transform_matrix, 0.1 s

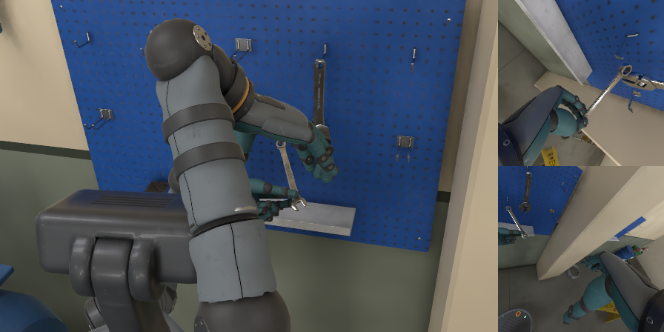R 260 53 453, 0 0 -100, 100 0 0, 96, tips 15 -12 123, 21 106 124, 4 106 125, -13 107 122, -28 104 102. L 457 338 176, 81 -58 0, -31 -43 85, 0, tips 15 -40 124, 23 -55 125, 6 -54 125, -10 -43 56, -22 -42 51. Camera -10 -442 842, 36 75 -54, 88 -47 -6
right matrix: 0.000 1.000 -0.003 0.260 1.000 0.000 0.001 0.053 0.001 -0.003 -1.000 0.453; gripper: 0.096; thumb: 0.015 -0.012 0.123; index: 0.021 0.106 0.124; middle: 0.004 0.106 0.125; ring: -0.013 0.107 0.122; little: -0.028 0.104 0.102
left matrix: 0.495 -0.307 0.813 0.457 0.691 -0.428 -0.583 0.338 0.526 0.850 0.000 0.176; gripper: 0.000; thumb: 0.015 -0.040 0.124; index: 0.023 -0.055 0.125; middle: 0.006 -0.054 0.125; ring: -0.010 -0.043 0.056; little: -0.022 -0.042 0.051

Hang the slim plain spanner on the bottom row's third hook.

right matrix: 0.000 1.000 -0.001 0.260 1.000 0.000 0.002 0.053 0.002 -0.001 -1.000 0.453
left matrix: 0.504 -0.298 0.810 0.458 0.687 -0.430 -0.586 0.340 0.523 0.852 -0.012 0.175; thumb: 0.016 -0.057 0.117; index: 0.022 -0.045 0.121; middle: 0.006 -0.046 0.120
